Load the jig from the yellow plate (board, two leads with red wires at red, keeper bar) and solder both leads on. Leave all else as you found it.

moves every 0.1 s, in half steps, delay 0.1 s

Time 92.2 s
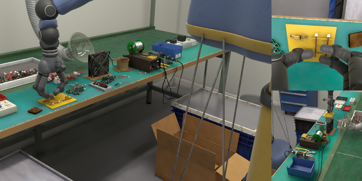C522 R418634563499600501434500425011t500483659i515516660m485516660e506500604

hold
hold
hold
R502498500
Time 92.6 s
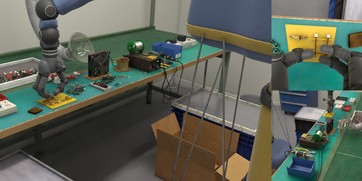C522 R418634562499600501434500425011t500483659i515516660m485516660e506500604

hold
R502498500
hold
hold
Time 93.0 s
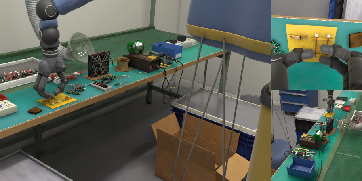C522 R418634563499600501434499425011t500483659i515516660m485516660e506500605

hold
hold
hold
hold
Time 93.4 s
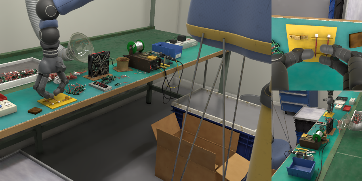C522 R418634563499600501434499425011t500483659i515516660m485516660e506500605

hold
hold
hold
R502502500502498500500
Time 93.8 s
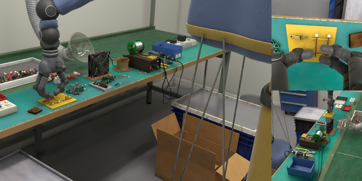C522 R418635563499600501434499425011t500483659i515516660m485516660e506500605

R502506500
R504508499
R504508499
R502506500
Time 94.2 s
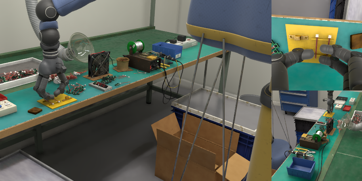C522 R418636563499600501435500424011t500483659i515516660m485516660e506500604

R500506498
hold
R502500498
hold
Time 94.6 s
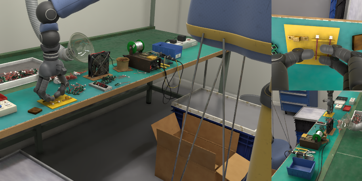C522 R418638563499600501435500424011t500483659i515516660m485516660e506502603

R502500498
hold
R502500498
hold
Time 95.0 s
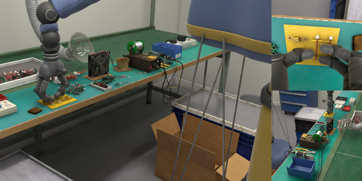C522 R418638563499600501435500424011t500483659i515516660m485516660e506502603

hold
R500498500
Rt500502500i500499500m500498500
Rt500505500i500496500m500495500
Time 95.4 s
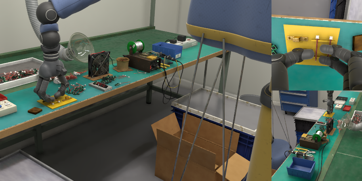C522 R418638563499600501435500424011t500483659i515516660m485516660e506502603

R502498498t500505500m500495500
Rt500504500i500496500m500495500
Rt500504500i500496500m500495500
Rt500504500i500496500m500495500
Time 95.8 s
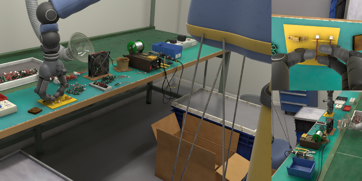C522 R418638563499600501435500424001t500488658i515512660m485511660e506502603

Ri500496500m500497500
Rt500500499i500500499m500499499
hold
Rt500502498i500499499m500497498
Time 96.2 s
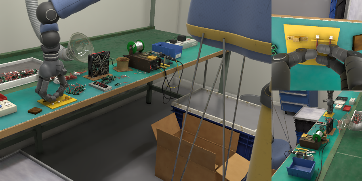C522 R418638563499600501435500424000t500490659i515509660m485509661e506502603

Rm500497499
hold
Ri500499500
hold
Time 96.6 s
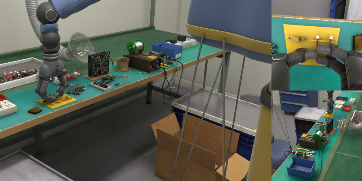C522 R418638563499600501435500424000t500489659i515509659m485508660e506502603

hold
hold
R502494498
R502488500
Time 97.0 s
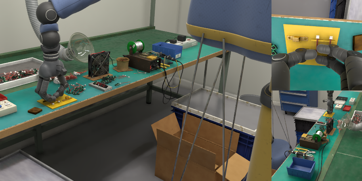C522 R418638563499600501435500424000t500489659i515509659m485508660e506502603

R509476509
R522468521498500502500
R539468538496500503500e537478565
R554474556494500503500e554482583
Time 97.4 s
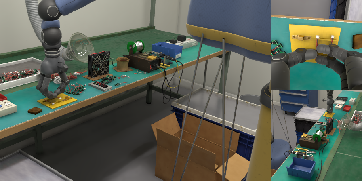C522 R420634565498600501435500424000t500489659i515509659m485508660e508499608

R564484569492500503500e567488593
R571492576492500503500e578494595
R575496579492500503500e584492594
R573498578492500503500e582494584
